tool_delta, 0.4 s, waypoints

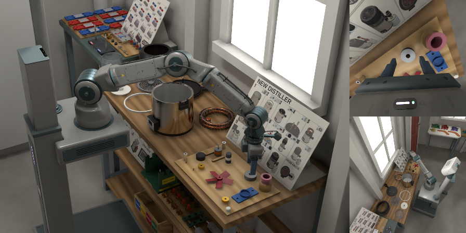R 302 1298 1644, 0 100 -1, 3 -1 -100, 64. Base. Camera 1363, 0 55 84, 100 0 0

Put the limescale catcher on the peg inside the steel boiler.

R500501507500500500500 B500500500
